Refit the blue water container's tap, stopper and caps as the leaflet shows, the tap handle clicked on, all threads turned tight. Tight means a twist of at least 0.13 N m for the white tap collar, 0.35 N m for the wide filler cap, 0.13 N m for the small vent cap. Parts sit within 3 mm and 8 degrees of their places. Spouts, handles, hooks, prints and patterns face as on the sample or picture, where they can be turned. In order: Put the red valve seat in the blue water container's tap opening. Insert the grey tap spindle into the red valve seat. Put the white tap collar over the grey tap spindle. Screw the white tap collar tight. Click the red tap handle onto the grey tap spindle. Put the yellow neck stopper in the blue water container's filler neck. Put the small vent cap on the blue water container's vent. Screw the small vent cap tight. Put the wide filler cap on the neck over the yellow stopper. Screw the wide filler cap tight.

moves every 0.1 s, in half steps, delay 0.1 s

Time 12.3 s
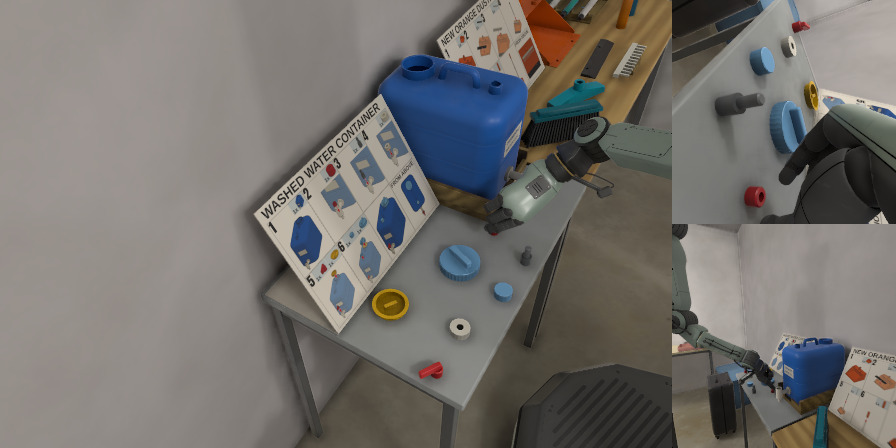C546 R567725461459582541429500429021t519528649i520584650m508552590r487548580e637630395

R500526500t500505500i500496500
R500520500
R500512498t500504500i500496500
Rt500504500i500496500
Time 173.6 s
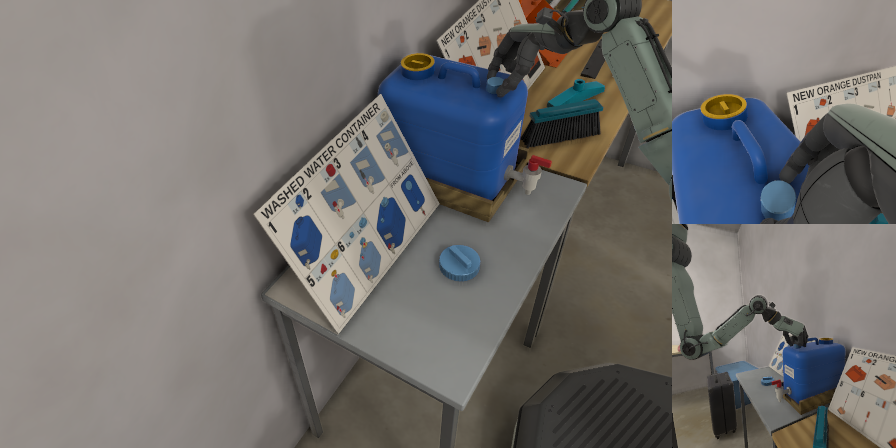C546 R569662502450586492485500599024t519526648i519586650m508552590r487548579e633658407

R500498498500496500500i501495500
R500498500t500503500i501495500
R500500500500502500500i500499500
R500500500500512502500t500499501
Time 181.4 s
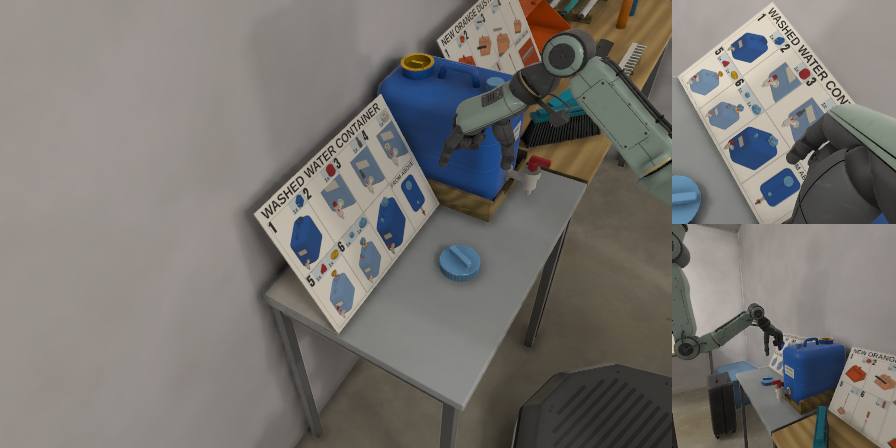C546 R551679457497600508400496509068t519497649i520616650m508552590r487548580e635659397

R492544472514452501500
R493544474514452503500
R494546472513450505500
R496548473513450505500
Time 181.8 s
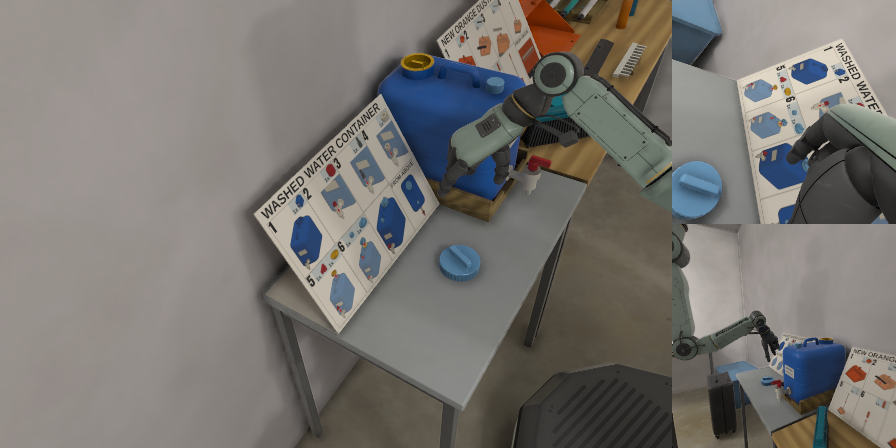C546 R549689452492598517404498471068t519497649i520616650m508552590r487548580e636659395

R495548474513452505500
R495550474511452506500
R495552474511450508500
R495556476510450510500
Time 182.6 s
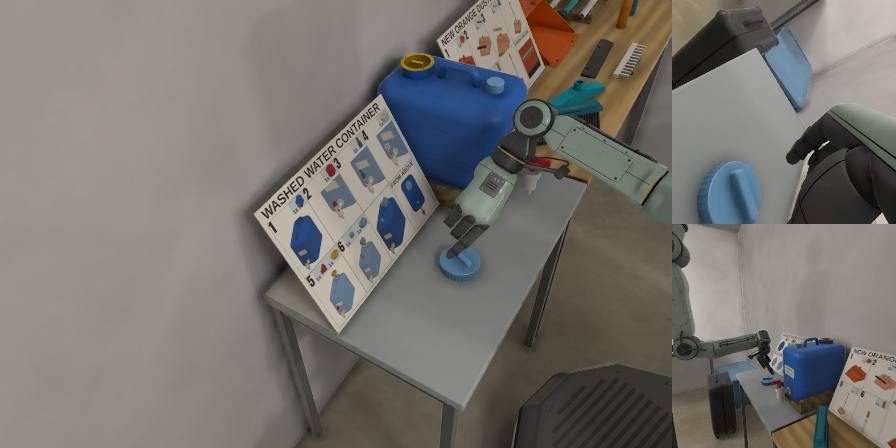C546 R545713440466592519450500413068t519497649i520616650m508552590r487548580e635659396

R499536496502492502500
R500518498
hold
hold
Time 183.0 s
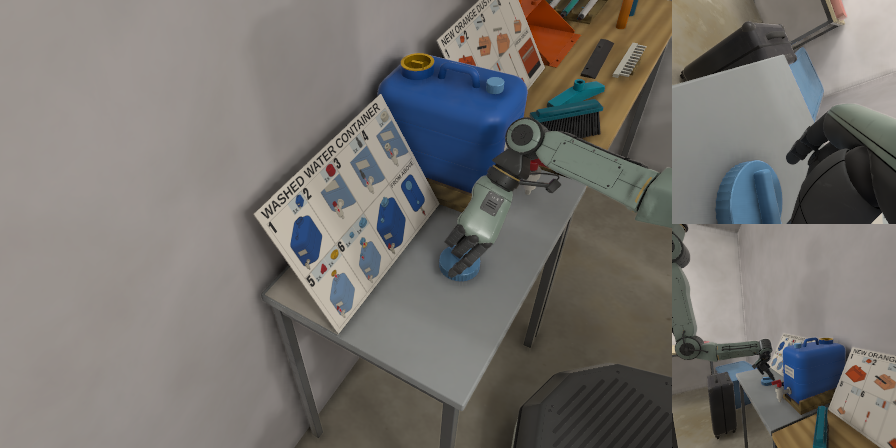C546 R545722439461591517460500408068t519497649i520616650m508552590r487548580e634659397

hold
hold
R498508500
R498518500500500498500
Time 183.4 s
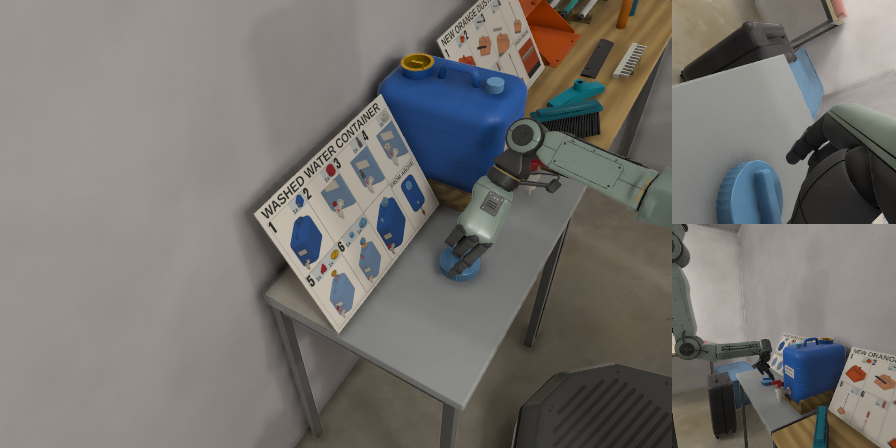C546 R545722439461591517459500409068t519497649i520616650m508552590r487548580e634659397

R498524500
R498526500t500501500
R500522500t500504500i500496500
R500518500
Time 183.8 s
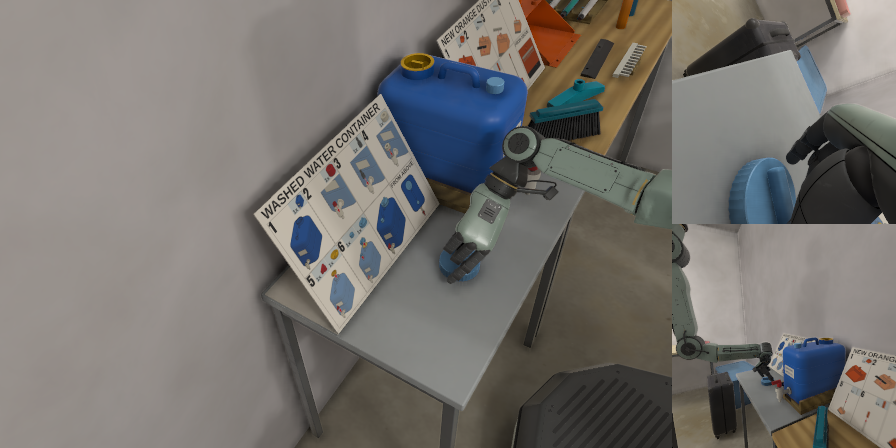C546 R544728439462591517460500409067t520498649i520615650m508552590r487548580e633659398

Rt500504500
R500502500t500504500i500497500
Rt500504500i500497500
Rt500504500i500497500
Rt500504500i500497500
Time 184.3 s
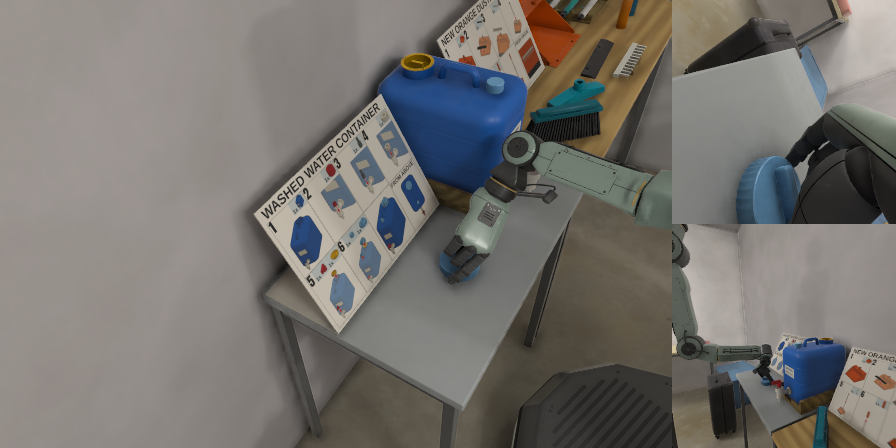C546 R544729439462591517459500409056t520505649i520609650m508552590r487548580e633659398

Rt500504500i500497500
Ri500497500
Rt500501500i500499500
R500498500t500506500i500495500m500500498r500500498
R500488500t500511500i500490500m500499496r500500496
R500472502t500512500i501488500
R497448505t500514500i501487500m500500496r500500496
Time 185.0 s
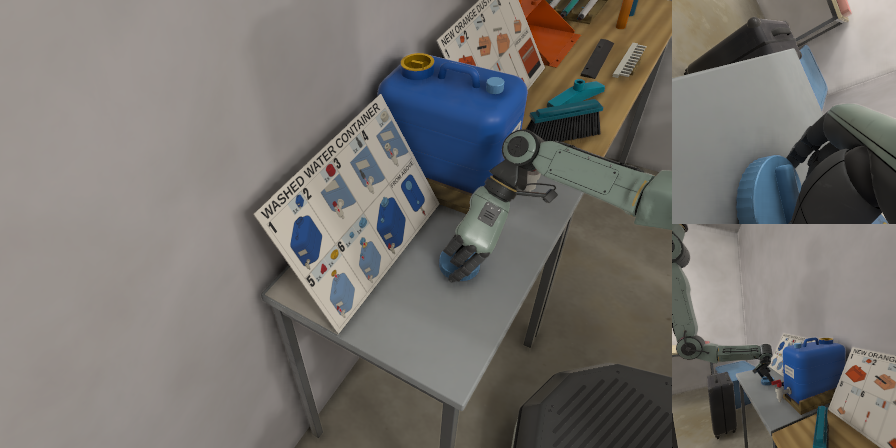C546 R544728439462591517459500409052t520508649i520606650m508552588r487548578e633659398

R494426511i501487500m500500496r500500497
R489408524502502502500m500500496r500500497
R482398537502504502500m500500496r500501497
R476396546502504502500
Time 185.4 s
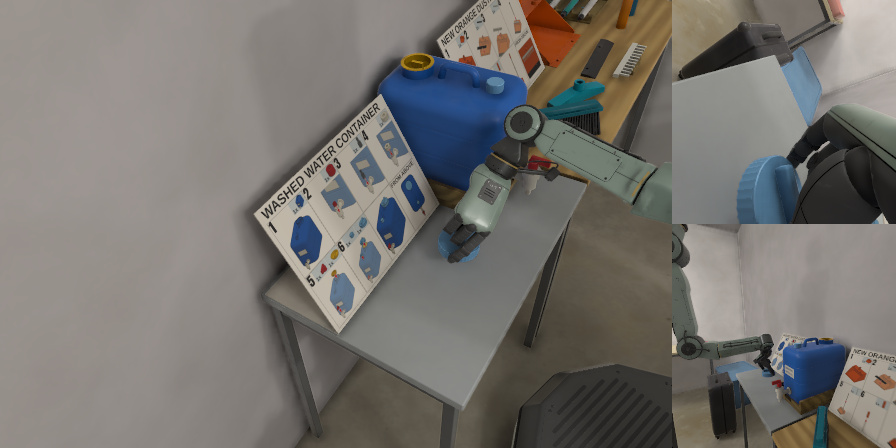C546 R543713442461590518459501409051t519508649i520605650m508552583r487548573e632659399

R473398554504504503500t501514499m500500496r500501497
R471402561504504503500
R472406566502504502500m500501497r500501497
R473408570502506502500
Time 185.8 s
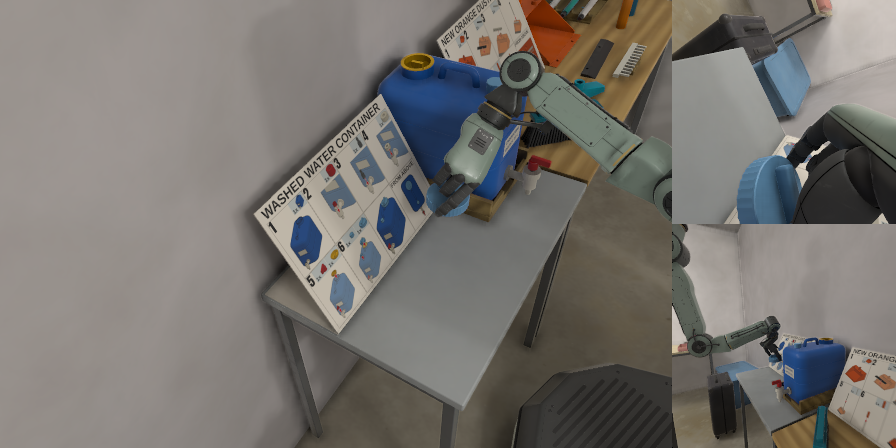C546 R538690454460589522456502410051t519509649i520606650m508552578r487550570e625657408

R472412574504506501500
R473418578504506503500m500501499r500501499
R475422583504504503500
R479428590502504502500
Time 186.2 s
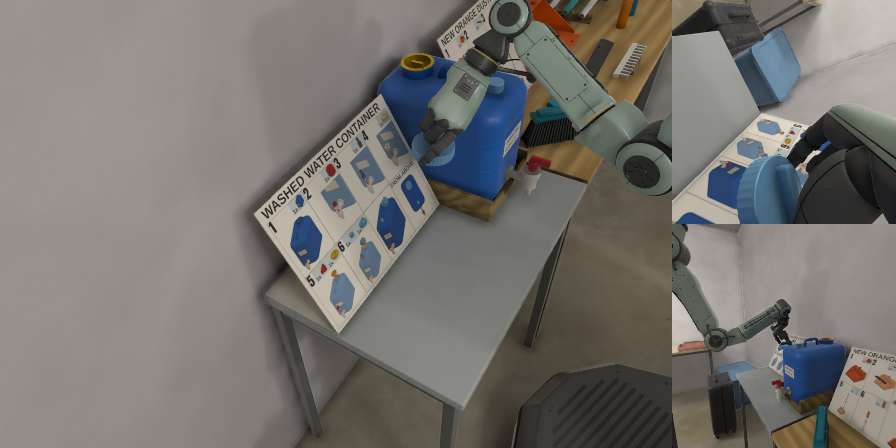C546 R532670470459588525452503412051t520509649i520606650m508553576r487551568e614652423

R484434597502506502500
R489442602
R490448606500504502500
R496456609498502502500
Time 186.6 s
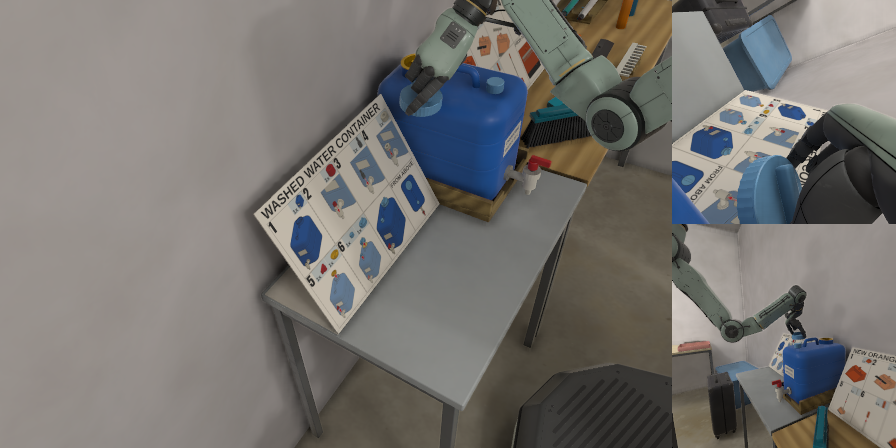C546 R528656491459587527450503414052t520509649i520606650m508554576r487551567e606641441

R501464611498502500500
R505474601496500497500
R510484590497498495500
R511502574497496493500
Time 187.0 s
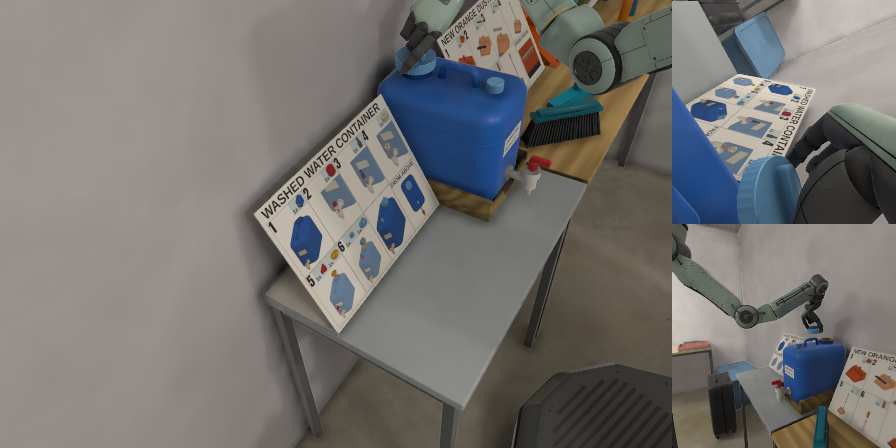C546 R528648515459588524449500414052t520509649i520606650m508554576r487551567e602625460

R511522557497496493500
R509532537499498496500
R503530515
R502522502502500498500
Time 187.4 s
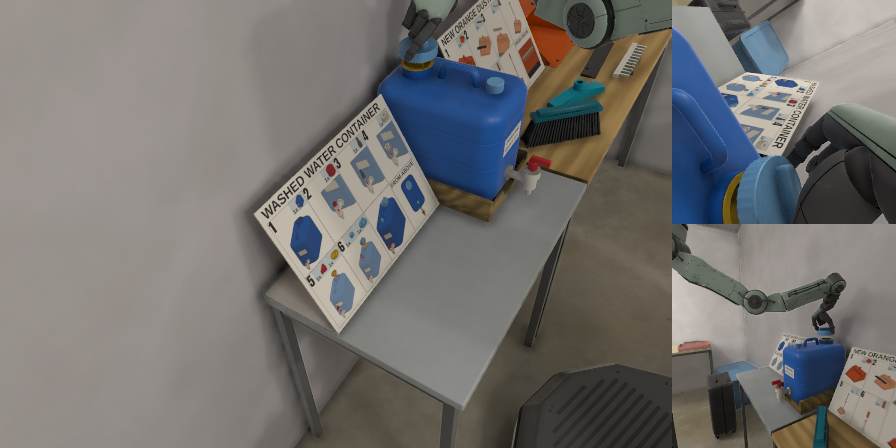C546 R531652528462591520452499412052t520509649i520606650m508554576r487551567e600612470

hold
hold
hold
R498500500
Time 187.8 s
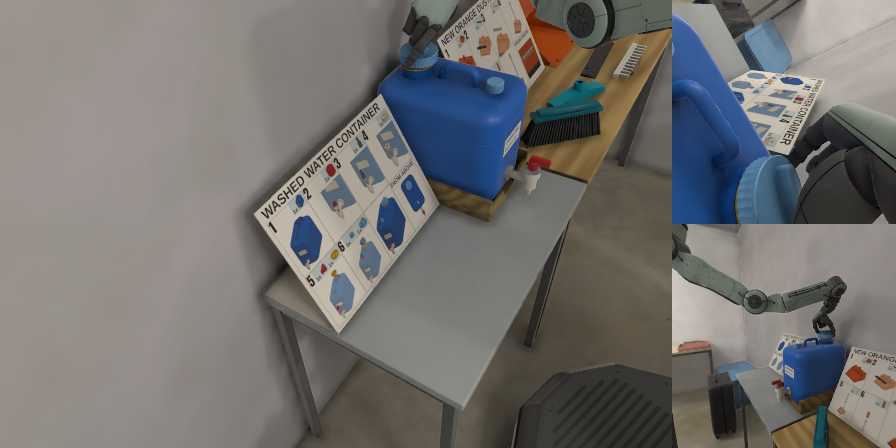C546 R531654528463591521452500412052t520509649i520606650m508554576r487551567e600613470

R496504499
R496510501502500502500
R498512502
R500512500
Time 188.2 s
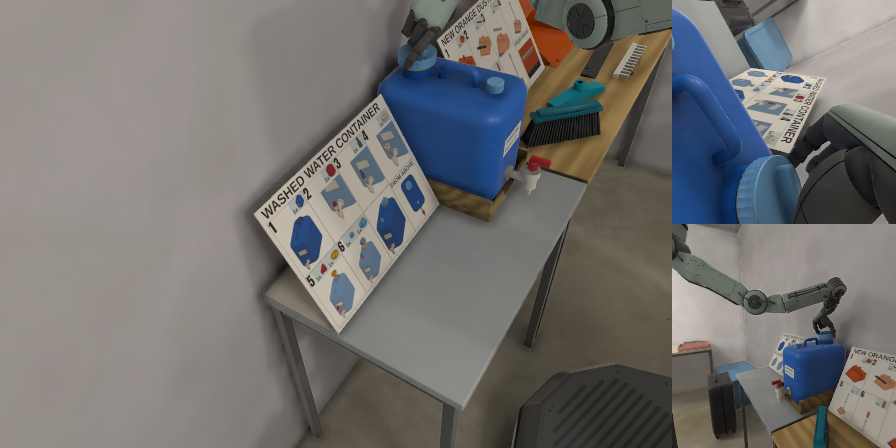C546 R530656528462590521452500412052t520509649i520606650m508554576r487551567e600613469

R500512500
R500516500
R500514500
R500512500
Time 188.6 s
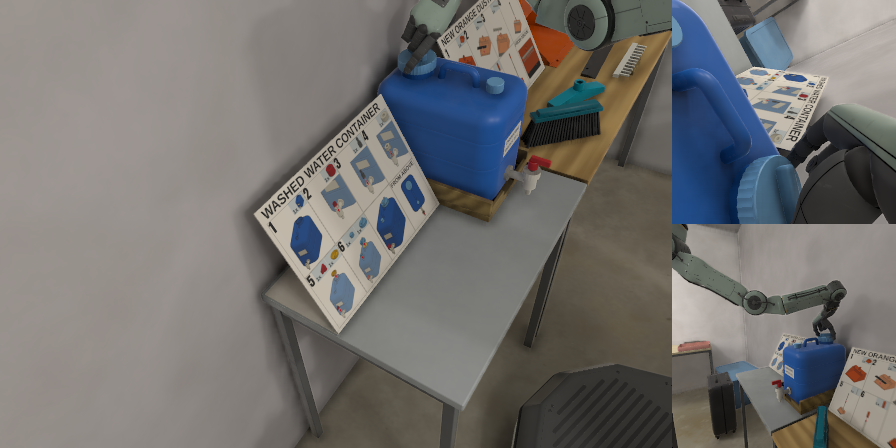C546 R530659529462590521452500412052t520509649i520606650m508554576r487551567e601614469

hold
hold
hold
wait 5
R498498498500510500500
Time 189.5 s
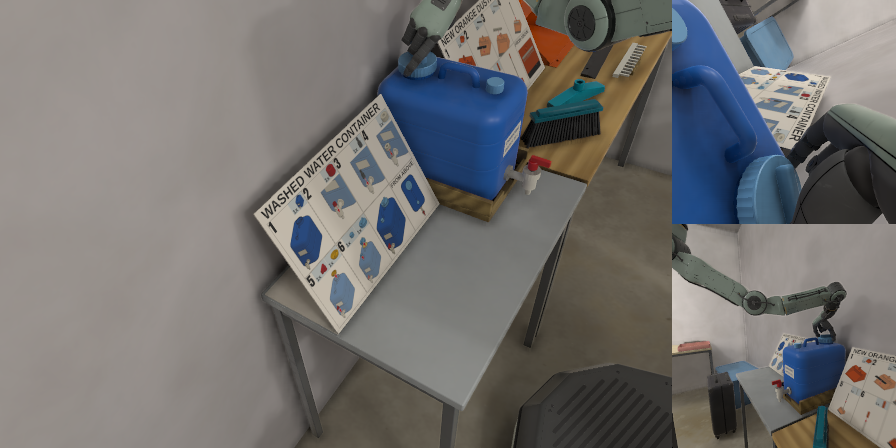C546 R530660529462590521452500412052t520508649i520606650m508554576r487551567e601614469

R498498498500524500500
R499500496500538500500
R499500496500550500500
R497500495498556500500
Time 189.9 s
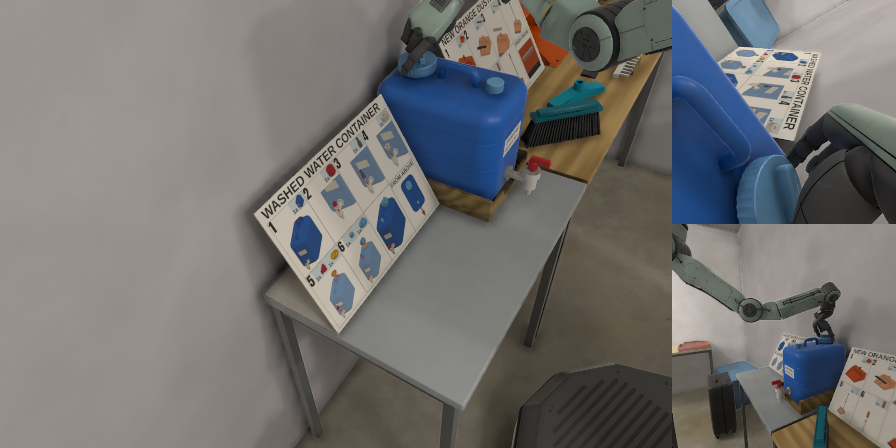C546 R530660528468590529434500425052t520509649i520606650m508554576r487551567e603621464

R497500495498560500500
R497500495500560500500
R497500495500558500500
R497498495500546500500
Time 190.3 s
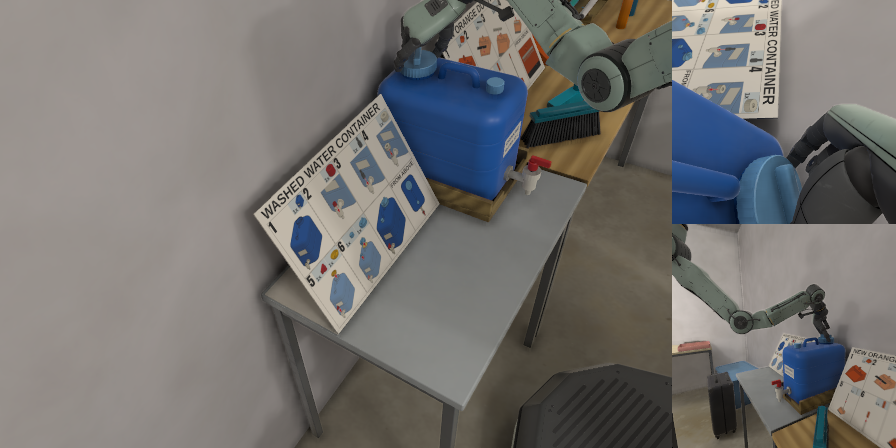C546 R530660528486591539406500467052t519509649i520606650m508554576r487551567e605635450

R498498498502532500500
R500500500502516500500
hold
hold
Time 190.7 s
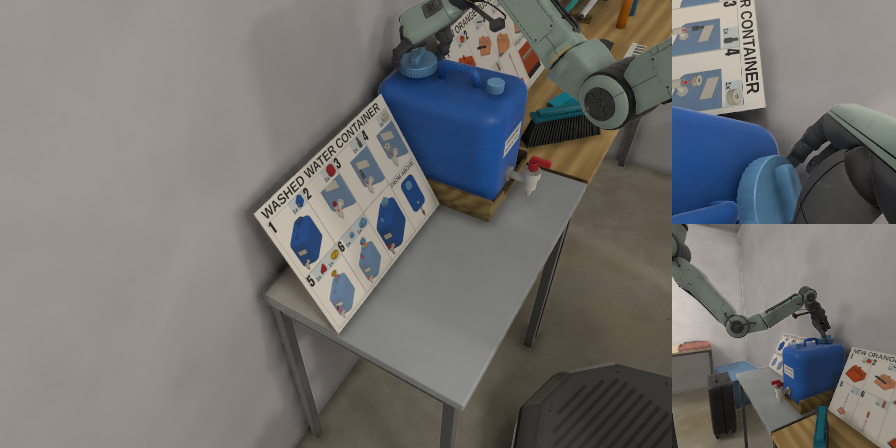C546 R530660528492591542402500481052t520509649i520606650m508554576r487551567e606638446

Rt501511500i500489500
Rt501504500i500496500
Rt500499500i500501500
hold
Rt500499500i500501500
hold
Rt500498500i500502500
Rt500492500i500506500m500499503r500499503
Ri500506500m500499508r500499506
Rt500495500i500503500m500498509r500499507
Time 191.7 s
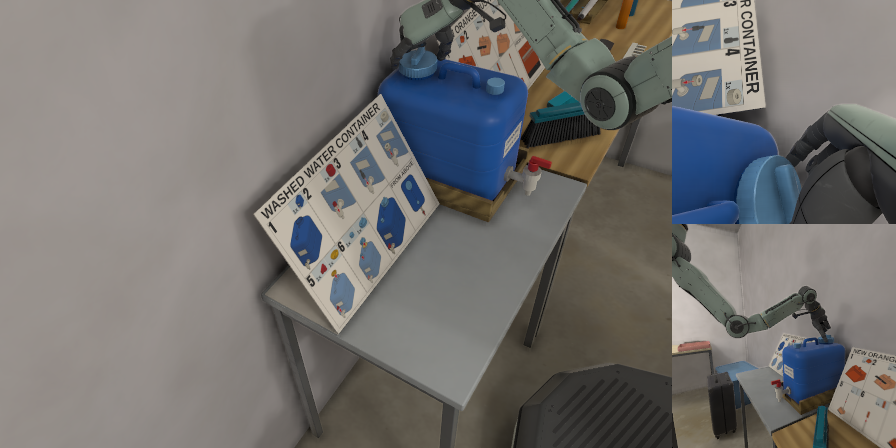C546 R530660528492591542402500481061t520502649i520612650m508553578r487551569e606638446

Rt500499500m500500507r500499507
R500500500500492500500i500499500m500500506r500499506
R502500500500480500500r500499504
R504500503500464500500
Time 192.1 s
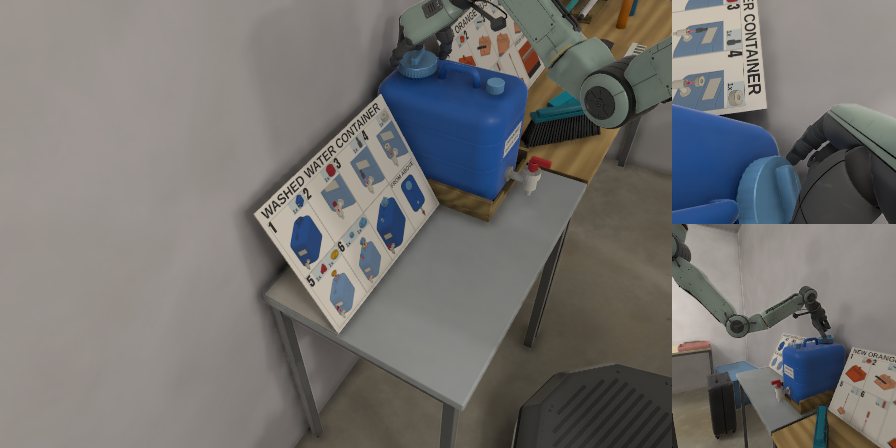C546 R530660528489591541403500474064t519499649i520613650m508552588r487549578e606637448

R505500503500450500500r500499501
R505502503498442500500
R503502505498440500500r500500501
R501500504498442500500
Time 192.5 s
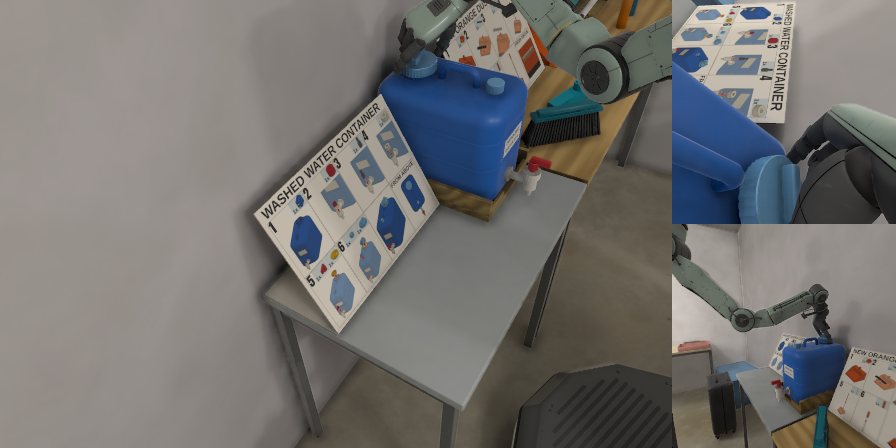C546 R531660528475591534419500441064t520499649i520613650m508552589r487548579e605631455

R503500505500444500500
R503500505500450500500m500500501
R502500502500456500500
R502500502500462498500t500504500i500497500
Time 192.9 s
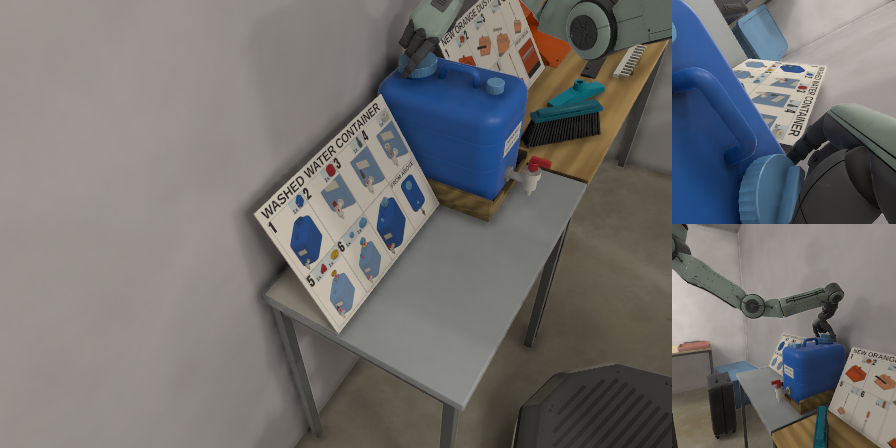C546 R531660528463590522449500414064t520499649i520613650m508552589r487549580e602617467

R500500502500470498500t500506500i500495500
R500498500498480500500i500495500
Rt500505500i500495500
R500500500500498498500t500505500i500495500
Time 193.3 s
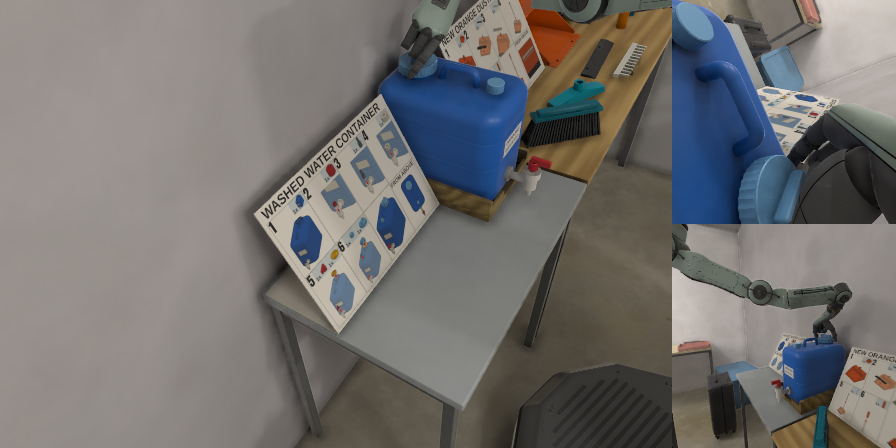C546 R530660528460591513467499406056t520505649i520608650m508552590r487549580e598604474

R500500500t500505500i499500500
R500500500500504498500t500505500i500495500m500500499r500500499
R498500500497514495500t500511500i501488500m500500497r500500497
R496498499496526491500t501516500i502481500m500499496r500500496
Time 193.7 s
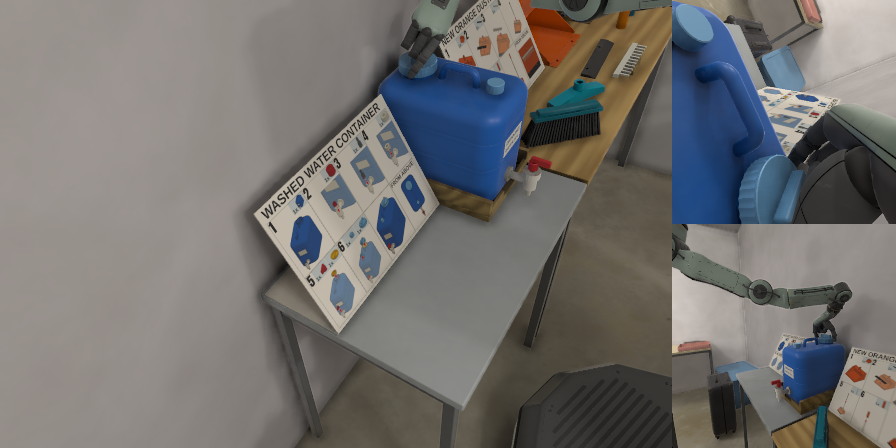C546 R530660528463592514463500407052t519507648i519606650m508552589r487549579e598604474

R496498497496540489500t501517500m500500496r500500496
R496498497495548493500t501519499i501481499m500500496r500500497
R499500496498552498500m500500496r500500497
R499500496500554500500m500500496r500500497
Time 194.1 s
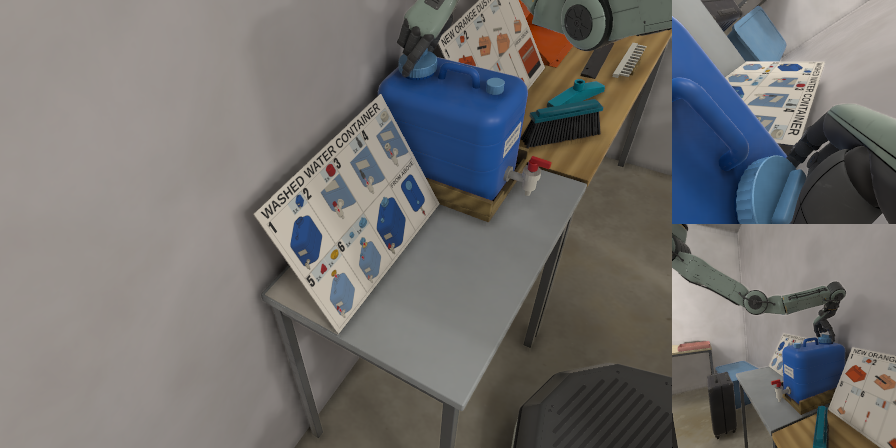C546 R530660528473594521438500421052t519507649i520605650m508552584r487549574e599613469

R499500496500558500500m500500496r500501497
R496500497500560500500m500500496r500501497
R495500497500562500500
R495500497500560500500m500501497r500501497
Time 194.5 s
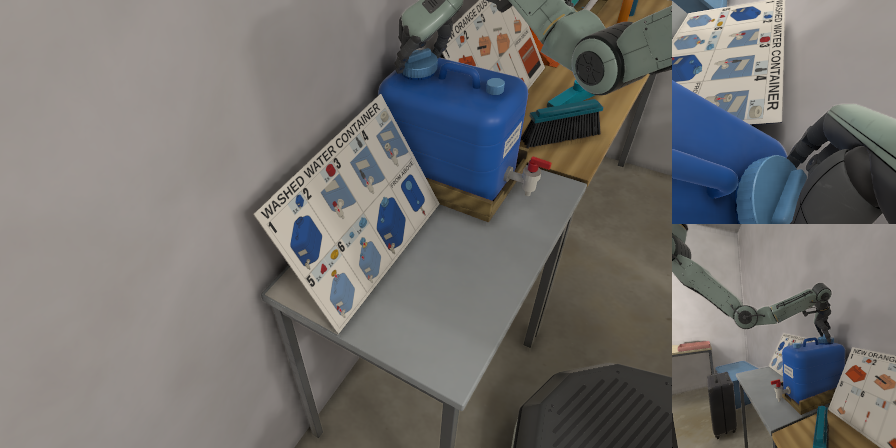C546 R530661528485594530410500456051t519508649i519605650m508552579r487550571e603628458

R496500499496558499500
R496498499490558498500
R496498501484556501500m500501499r499501499
R495498503479548502500
